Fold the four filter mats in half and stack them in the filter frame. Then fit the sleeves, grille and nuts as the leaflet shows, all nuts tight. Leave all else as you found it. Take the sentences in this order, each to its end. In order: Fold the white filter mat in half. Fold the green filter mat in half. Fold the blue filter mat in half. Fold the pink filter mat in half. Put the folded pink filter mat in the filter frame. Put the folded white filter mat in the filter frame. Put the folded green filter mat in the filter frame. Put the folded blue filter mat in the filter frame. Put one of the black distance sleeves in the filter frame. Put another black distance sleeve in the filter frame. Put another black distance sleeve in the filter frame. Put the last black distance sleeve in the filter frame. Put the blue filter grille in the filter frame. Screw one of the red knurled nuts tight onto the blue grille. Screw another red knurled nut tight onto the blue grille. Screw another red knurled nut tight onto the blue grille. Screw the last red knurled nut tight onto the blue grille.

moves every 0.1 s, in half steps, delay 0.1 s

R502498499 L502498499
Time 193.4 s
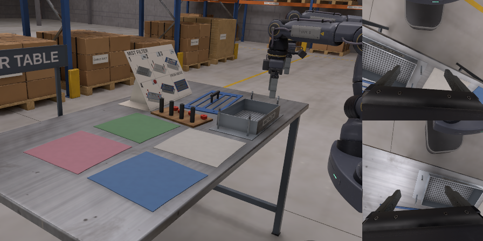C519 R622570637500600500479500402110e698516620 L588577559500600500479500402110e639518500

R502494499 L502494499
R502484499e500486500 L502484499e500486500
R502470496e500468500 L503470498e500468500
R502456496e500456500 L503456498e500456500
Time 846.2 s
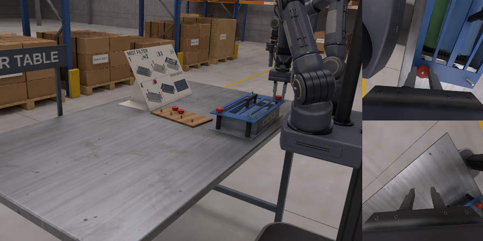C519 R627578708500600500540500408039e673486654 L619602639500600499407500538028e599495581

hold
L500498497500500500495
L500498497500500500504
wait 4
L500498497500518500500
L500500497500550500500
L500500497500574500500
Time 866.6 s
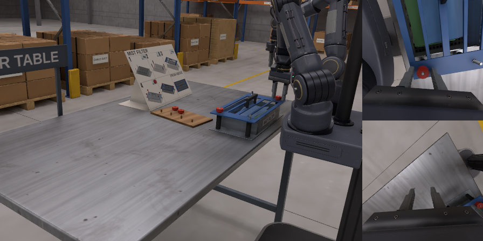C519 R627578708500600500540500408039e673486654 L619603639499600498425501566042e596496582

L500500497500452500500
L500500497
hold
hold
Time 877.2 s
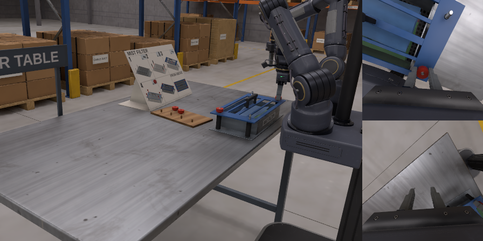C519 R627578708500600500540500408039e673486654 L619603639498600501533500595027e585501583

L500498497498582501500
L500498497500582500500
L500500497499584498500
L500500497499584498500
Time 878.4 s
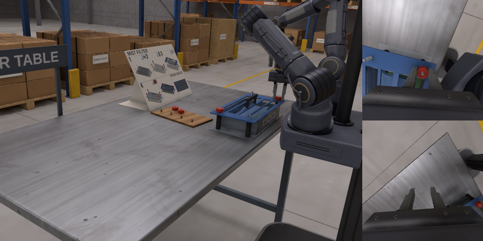C519 R627578708500600500540500408039e673486654 L619603639500600502592500461027e570513585

L500498497500500500515
hold
hold
hold
hold
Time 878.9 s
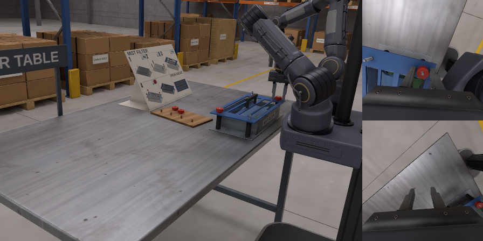C519 R627578708500600500540500408039e673486654 L619603639500600502592500461042e570513585

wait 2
L502500499500500500495
hold
L500498497500500500495
hold
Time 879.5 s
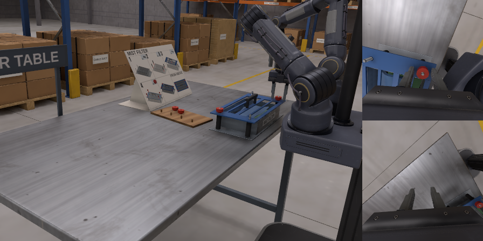C519 R627578708500600500540500408039e673486654 L619603639500600501592500461042e570513585

hold
L500500497500500500495
hold
L500500497500500500495
L502498496501500502495
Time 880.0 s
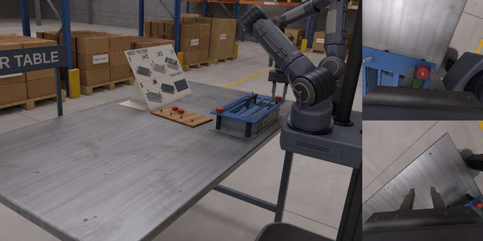C519 R627578708500600500540500408039e673486654 L619603639500600501592500461032e570513585

hold
L502498499500500500495
hold
L502498499500500500495
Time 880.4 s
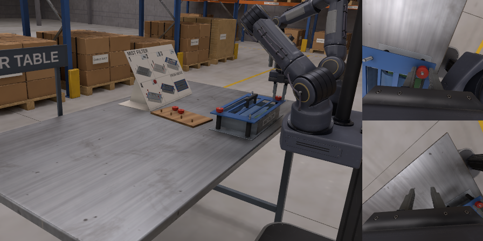C519 R627578708500600500540500408039e673486654 L619603639500600501592501461028e571513585

hold
L500498497500500500495
L500498497500500500504
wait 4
L500498497500500500515
hold
hold
hold
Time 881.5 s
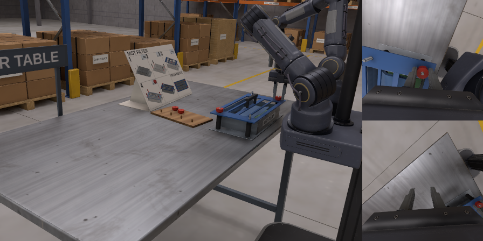C519 R627578708500600500540500408039e673486654 L619603639500600501592500461030e571513585

hold
hold
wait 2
L500500497500474500500
L500500497500426500500
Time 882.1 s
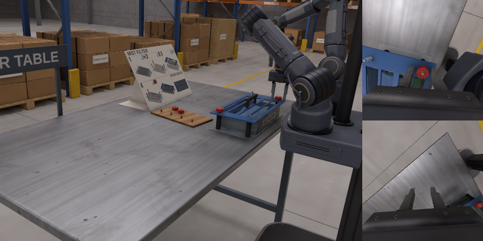C519 R627578708500600500540500408039e673486654 L619603639500600501593500462042e571513585

L502498499502388499500
L502498499502374499500
L502498496500376497500
L500498497500374497500
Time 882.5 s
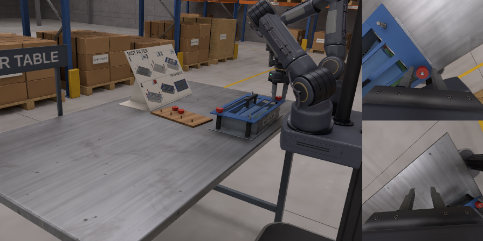C519 R627578708500600500540500408039e673486654 L619603639500600501592500538042e576508584

L500498497500376497500
L500500497499376498500
L500500497499374498500
L500498497500374500500
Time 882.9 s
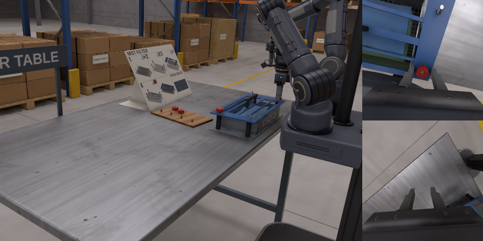C519 R627578708500600500540500408039e673486654 L619603639501600501528499596042e584502583

L500498497500376500500
L500498497502374499500
L502498499502374499500
L500498497500376497500
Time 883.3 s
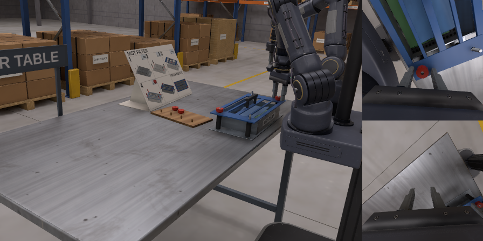C519 R627578708500600500540500408039e673486654 L619603639500600502442498581042e593497581

L500498497499404498500
L500498497500448500500
L500500497500486500500
hold
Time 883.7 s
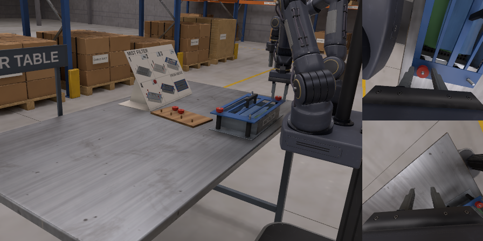C519 R627578708500600500540500408039e673486654 L619603639500600502408499538042e601494581

hold
L502498499
hold
L500498497
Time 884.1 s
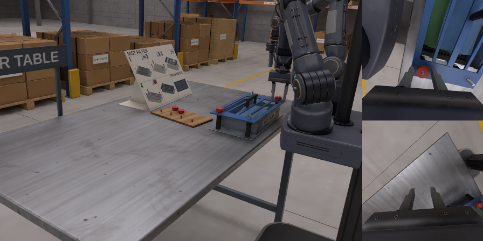C519 R627578708500600500540500408039e673486654 L619603639500600502408499538042e600494581

hold
L500498497500500500495
hold
L500500497500500500495
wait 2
L500498497500500500495
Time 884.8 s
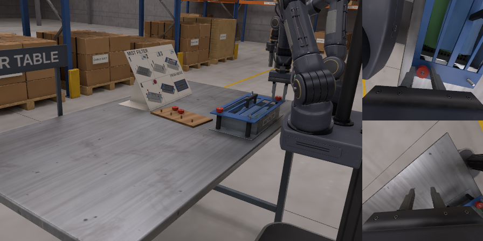C519 R627578708500600500540500408039e673486654 L619603639500600501408500539037e600494581

hold
L502498499503500500495
hold
L500498497500500500495
hold
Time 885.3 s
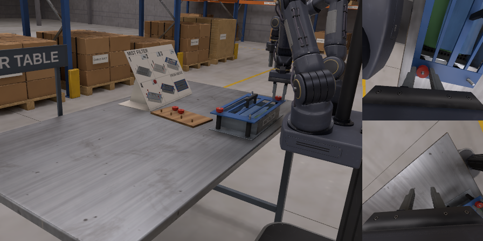C519 R627578708500600500540500408039e673486654 L619603639500600502408499539032e600494581

L500500497500500500495
hold
L500498497500500500495
hold
L500498497500500500495
L500498497501500502504
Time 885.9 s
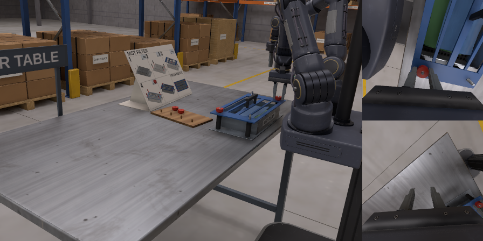C519 R627578708500600500540500408039e673486654 L619603639500600502408499539028e600494581

hold
hold
L500500497500500500500
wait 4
L500498497500508500500
L500498497500520500500
L500500497500528500500
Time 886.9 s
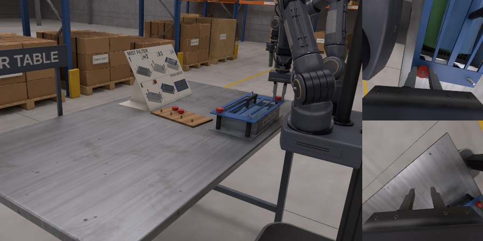C519 R627578708500600500540500408039e673486654 L619603639500600502409500542027e600494581

L500500497500532500500
L500500497500534500500
L500498497500534500500
L500498497501534502500
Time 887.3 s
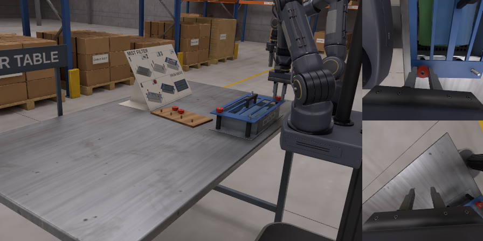C519 R627578708500600500540500408039e673486654 L619603639501600502421500561027e597495581

L500498497501532502500
L500498497501524502500
L500498497500518500500
L500498497500514500500
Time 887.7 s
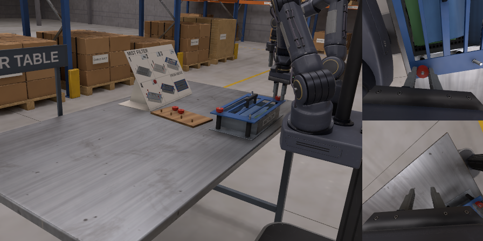C519 R627578708500600500540500408039e673486654 L619603639500600502433499574028e595496581

L502498499500512500500
L502498499501512502500
L500498497501514502500
L500498497500514500504
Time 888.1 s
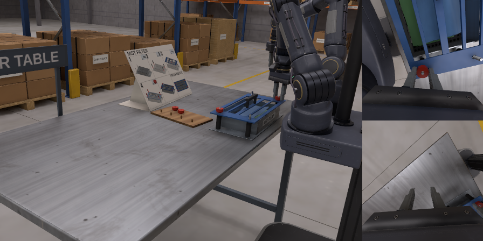C519 R627578708500600500540500408039e673486654 L619603639500600502439499580029e594496581

L500498497500512500500
L499500498500514500500
L500500497500520500500
L500500497501528502500
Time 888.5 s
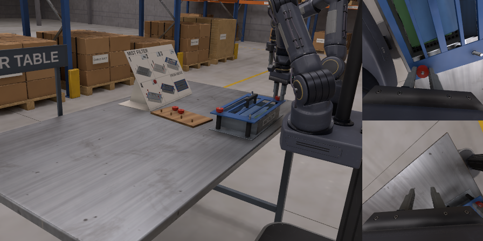C519 R627578708500600500540500408039e673486654 L619603639501600501447499585029e593497581

L500500497501534502504
L500500497500534500500
L499498498500534500500
L500498497501532502500
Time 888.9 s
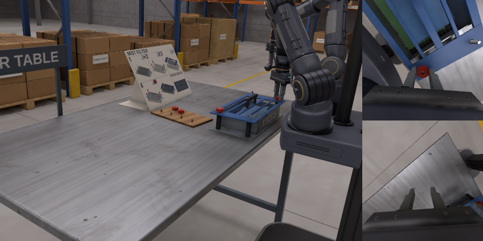C519 R627578708500600500540500408039e673486654 L619603639501600501468499595030e591498582

L500498497501532502500
L502498499501526502500
hold
hold
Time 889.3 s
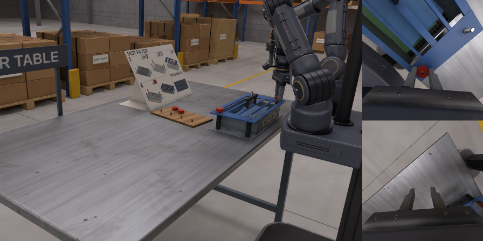C519 R627578708500600500540500408039e673486654 L619603639500600501487499599028e589499582

L500498497500500500500
L499498498500500500504
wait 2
L500498497500516500500
L500500497500546500500
L500500497501568502500
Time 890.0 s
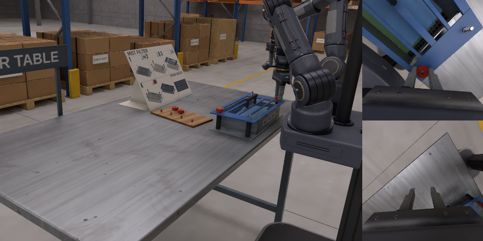C519 R627578708500600500540500408039e673486654 L619603639500600501491499600028e588499582

L500500497501576502500
L503498498501576502504
L500498497501558502504
L500500497503538500500
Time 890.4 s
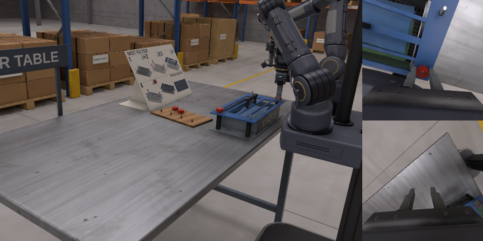C519 R627578708500600500540500408039e673486654 L619603639500600501541499591030e583502583

L500500497502528499500
L500500497500526500500
L500500497500536500500
L500500497500556500504
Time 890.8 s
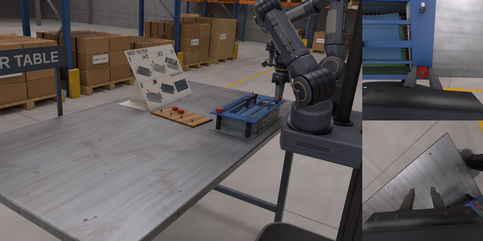C519 R627578708500600500540500408039e673486654 L619603639500600501562499579029e581504583

L499498498501570502500
L500498497501576502500
L502500496501576502504
L500500497500558500500
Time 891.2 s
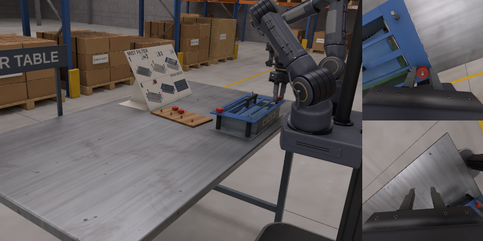C519 R627578709500600500540500408039e673486654 L619603639500600501590500543030e577507584

L500498497500540500500
L500498497500528500500
L500498497500526500500
L500498497500536500500
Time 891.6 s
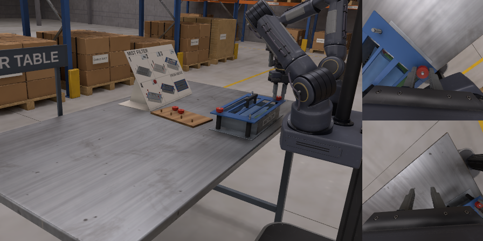C519 R627578708500600500540500408039e673486654 L619603639500600501599500511029e574509584

L500500500501556502504
L499500498501572502500
L500500497500562500504
L499500496500532500504
